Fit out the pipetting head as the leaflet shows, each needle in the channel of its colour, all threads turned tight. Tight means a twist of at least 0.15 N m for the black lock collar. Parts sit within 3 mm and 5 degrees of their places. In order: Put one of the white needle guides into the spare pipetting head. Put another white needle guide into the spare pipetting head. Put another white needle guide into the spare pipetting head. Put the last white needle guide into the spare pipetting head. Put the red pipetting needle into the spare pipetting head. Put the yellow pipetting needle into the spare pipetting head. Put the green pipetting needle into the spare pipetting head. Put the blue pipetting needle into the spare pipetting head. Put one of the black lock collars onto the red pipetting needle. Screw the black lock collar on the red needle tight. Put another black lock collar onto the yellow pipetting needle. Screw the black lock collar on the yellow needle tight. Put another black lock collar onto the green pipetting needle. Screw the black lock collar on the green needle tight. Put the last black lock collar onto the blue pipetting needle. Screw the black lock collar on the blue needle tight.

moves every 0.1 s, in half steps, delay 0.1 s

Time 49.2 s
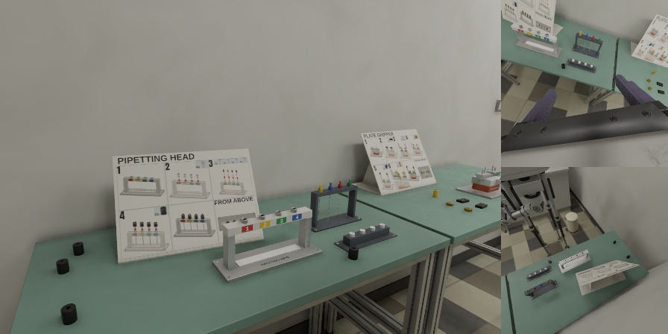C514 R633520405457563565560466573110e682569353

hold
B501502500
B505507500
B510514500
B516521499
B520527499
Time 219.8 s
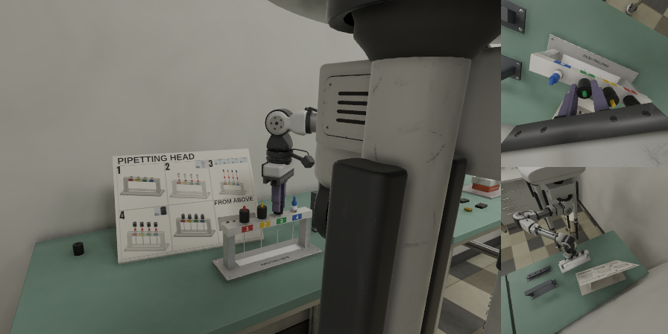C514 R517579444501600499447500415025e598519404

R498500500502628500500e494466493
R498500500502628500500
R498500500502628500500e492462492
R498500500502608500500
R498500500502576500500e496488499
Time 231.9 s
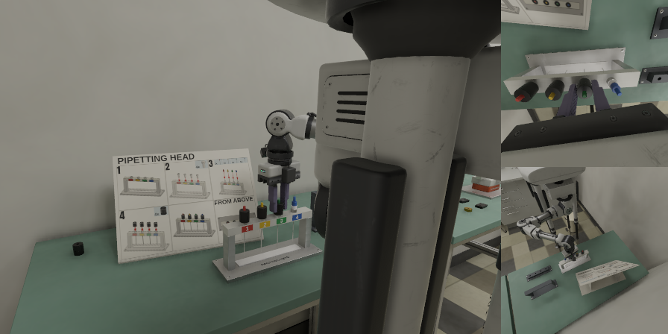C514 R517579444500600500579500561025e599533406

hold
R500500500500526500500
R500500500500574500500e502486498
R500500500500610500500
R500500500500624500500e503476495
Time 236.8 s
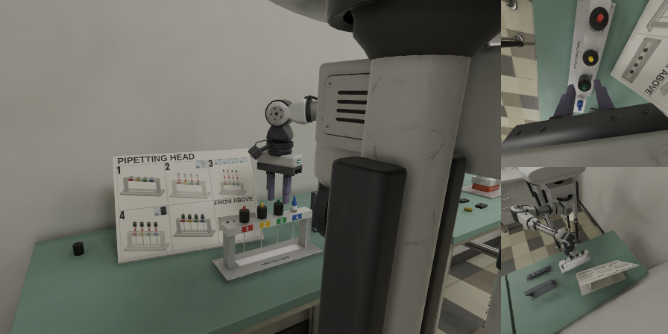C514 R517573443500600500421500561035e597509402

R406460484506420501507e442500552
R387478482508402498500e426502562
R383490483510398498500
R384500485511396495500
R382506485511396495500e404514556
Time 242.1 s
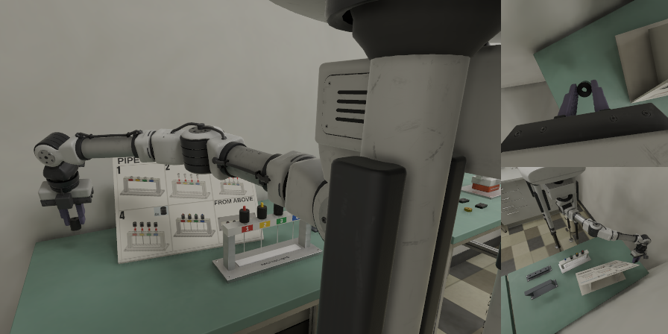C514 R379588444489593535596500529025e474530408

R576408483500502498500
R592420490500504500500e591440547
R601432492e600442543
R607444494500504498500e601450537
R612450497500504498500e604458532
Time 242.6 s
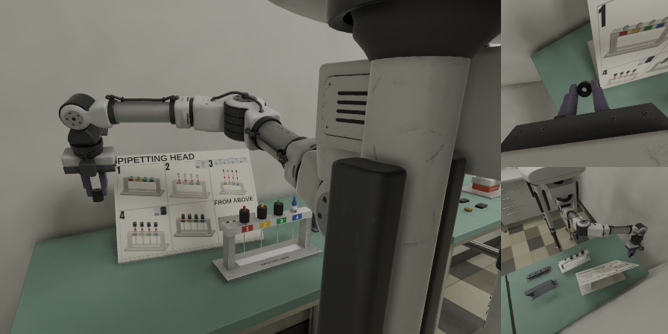C514 R401567441490593535596501526025e495515420

R615460501500504498500e609466527
R617464502498504498500
R620470504498504498500e610500523
R620472506498504498500e613508518
R621478508500506498500
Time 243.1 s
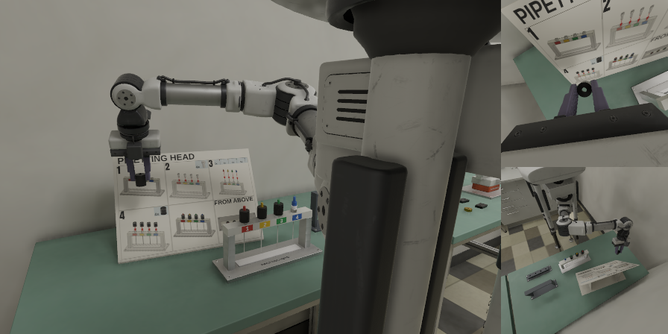C514 R430557441491593535597500523025e522507427

R621480508
R623482507500504500500e619496490
R623484509500504500500e619496482
R623486511498506498500e618500476
R622490512498506498500e614508470
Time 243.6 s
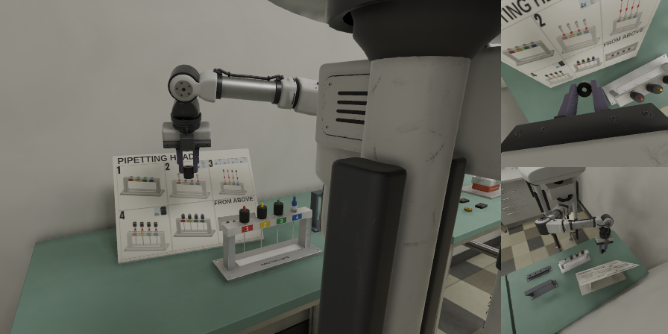C514 R461552443493593536598500520025e552507426

R622494514500506500500e614514462
R622496514500506500500e613516454
R622498516500506498500e609514447
R622502516500506498500e604508436
R621508518500506500500e599516431
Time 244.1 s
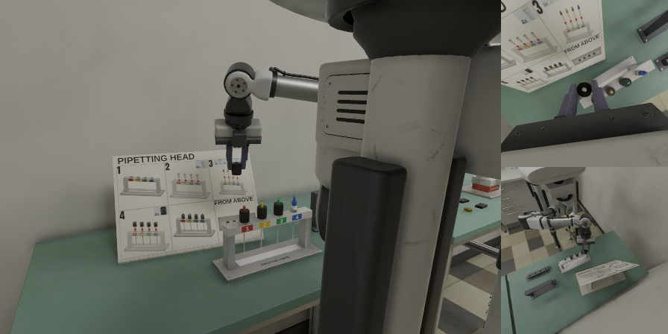C514 R492551446495593536599500515025e581510415

R621514518500508500500e593528430
R619524518498508500500e585538430
R615534517500508498500
R599546513500508498500
R577554507
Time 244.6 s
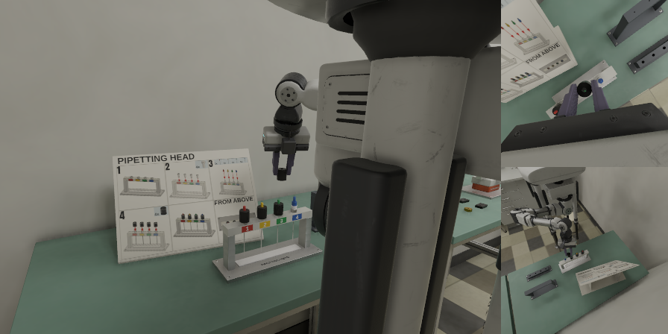C514 R522556450497593536600500508025e604518397

R539554501500504500500
R508544498e508518492
R493526497
hold
hold
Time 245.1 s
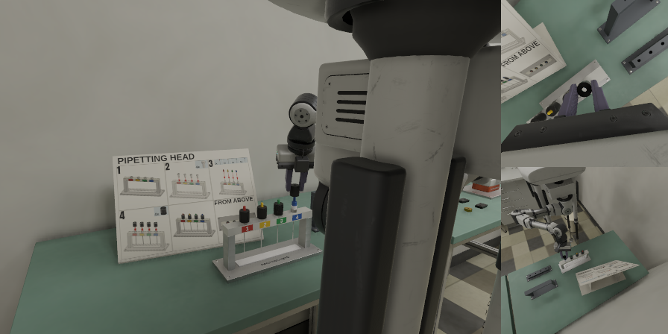C514 R528567450498593536600500506025e610526391

R500500500
hold
R500504502
R500508502
R500512502
R500512500
R500512500
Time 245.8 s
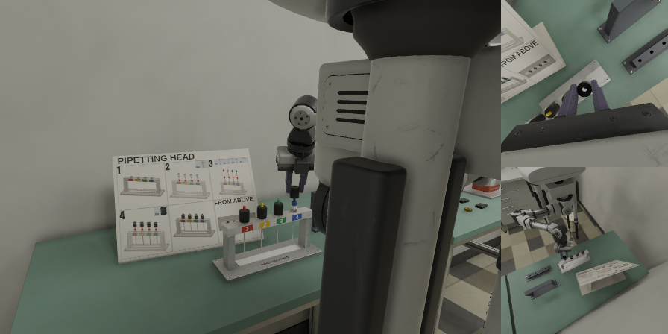C514 R528568451498593536600500506025e611526391

R500512500
R500512500
R500512500
R500512500
R500512500
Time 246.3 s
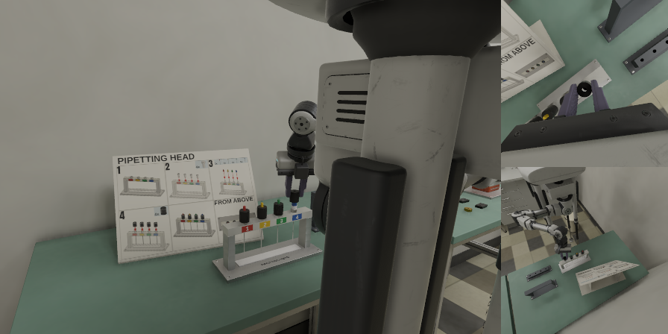C514 R528571451498593536600500506025e611528391

R500512500
R500512500
R500512500
R500512500
R500512500
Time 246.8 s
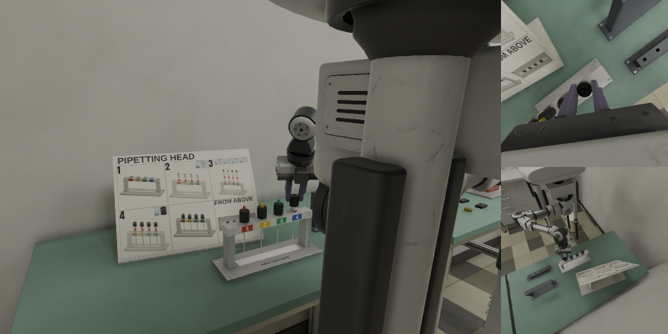C514 R528574451498593536600500506025e611530391

R500512500
R500512500
R502512500
R500500500
hold
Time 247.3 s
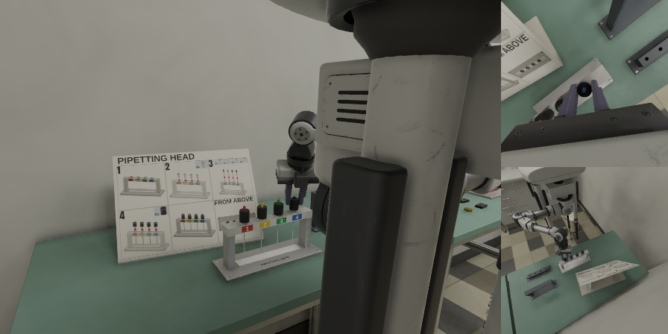C514 R528577451498593536600500506025e611531391

hold
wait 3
R500500500500500500510
hold
hold
hold
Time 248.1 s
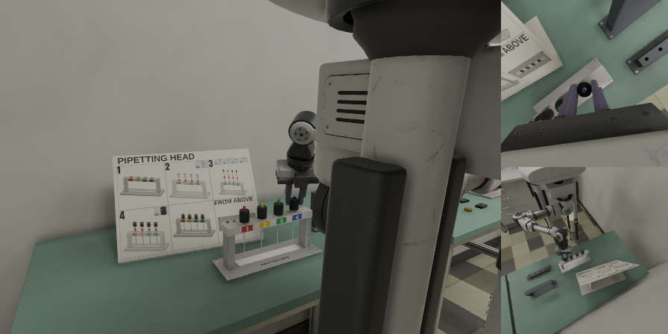C514 R528577451498593536600500506030e611531391

R500500500498498498500
R500502498487490495500
R500504498474482492500
R500506498467472491500
R500506498465464491500
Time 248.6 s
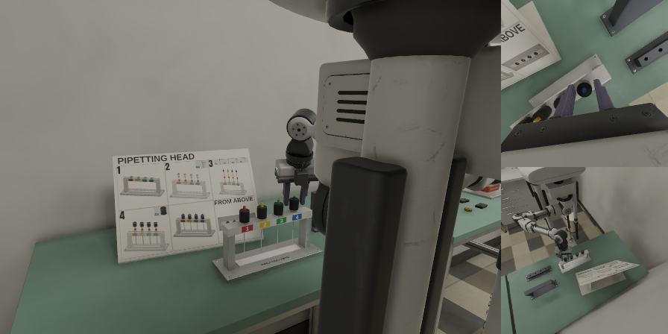C514 R528577451499597525599497515035e609530393

R500504498466454493500
R500504498468450495500
R500502498479466497500e482494520
hold
hold
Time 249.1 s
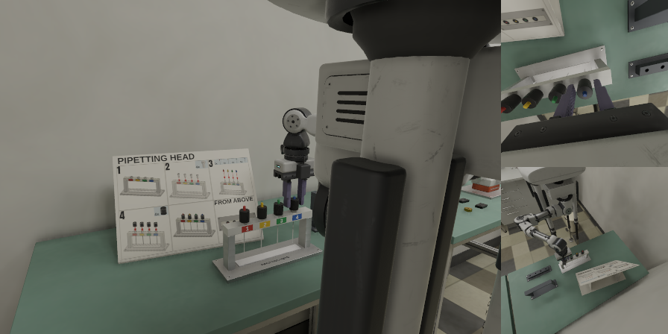C514 R528578450499600500588500547035e604530401

hold
R500500502500500500482
hold
R500500500
hold
R500500500500508500500
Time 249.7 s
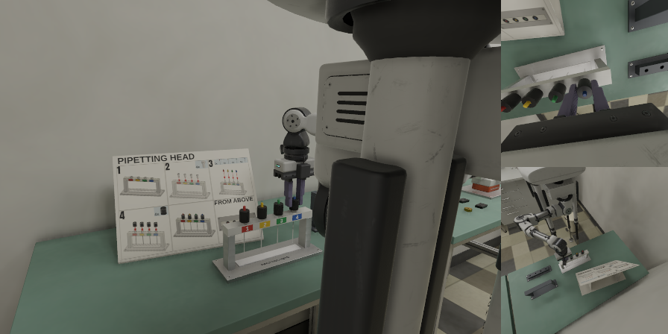C514 R528578450500600500588500547025e604530401

R500500500500550500500
R500500500502596500500e500486498
R500500498502622500500
R500500498500626500500e501480496
R500500498500626500500
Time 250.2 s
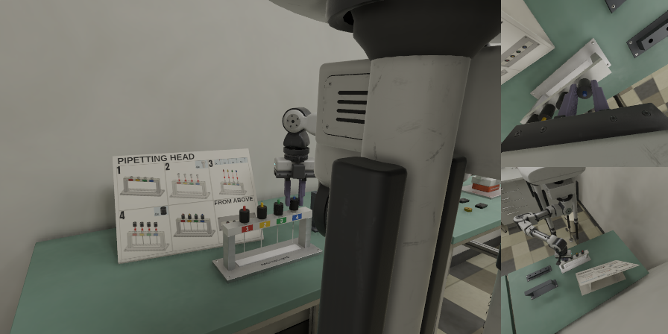C514 R529578450500600500600500494025e604528400

R500500498500626500500e497472497
R498500498500628500500
R498500498500628500500e497472497
R498500498500626500500
R496500499500626500500e495472497
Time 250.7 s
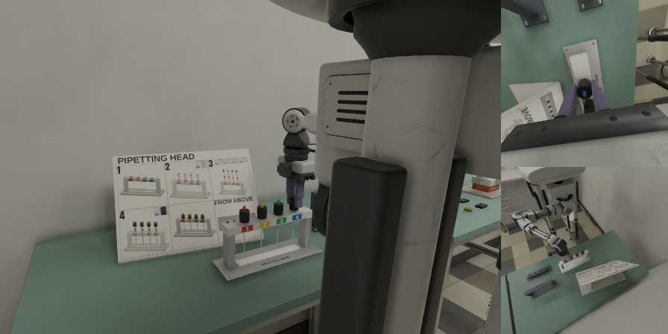C514 R529578450501600500538500408025e604522399

R496500501500628500500
R496500501500628500500e497470495
R496502501500626500500e495468495
R496502501500626500500
R496502501500628500500e494468493
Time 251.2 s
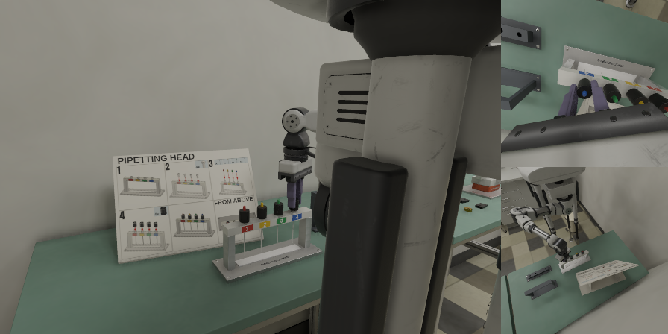C514 R529578450501600499434500425025e602515398

R497502503500622500500
R497502503502594500500
R497500503502564500500e500504502
R497500503500546500500e507518503
R498500502500542500500
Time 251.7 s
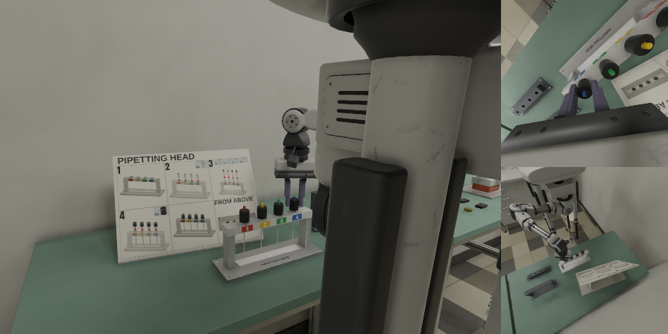C514 R529578450500600499400500506025e601510397

R498500502500542500500
R498500502500542500500
R498500502502542500500
R498500502502540500500
R498500502500540500500
